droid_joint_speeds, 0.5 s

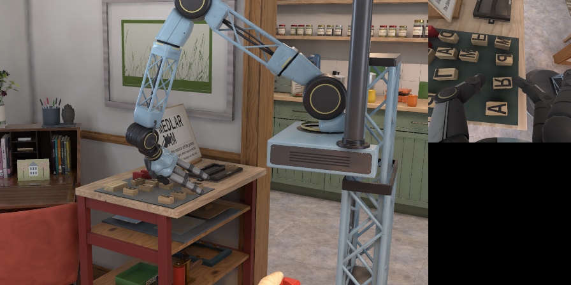R joints -12 51 5 114 123 -55 73, 591 -27 65, -9 -68 -72, -99 11 2, 56, tips 0 -40 176, 30 125 157, 0 39 178, -30 124 157. Torso joints 637. Base. Camera -229 1670 616, 36 -91 -21, -93 -37 1

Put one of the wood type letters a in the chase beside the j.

[-0.10, 0.06, 0.08, -0.12, 0.09, -0.11, 0.02, 0.63, 0.000, 0.000, 0.000, 0.000, 0.000, 0.000, 0.000, 0.000, 0.000, 0.000, 0.000, 0.000, 0.000, 0.000, 0.000, 0.000]
